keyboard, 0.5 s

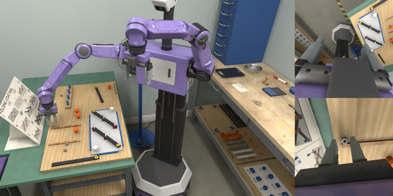R -588 943 1165, 0 100 0, 95 0 31, 32. L -35 472 872, 0 100 0, -88 0 47, 94. Base. Camera 1001, 1 54 84, 100 -2 0

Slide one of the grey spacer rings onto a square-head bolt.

R> d1 f22 w1
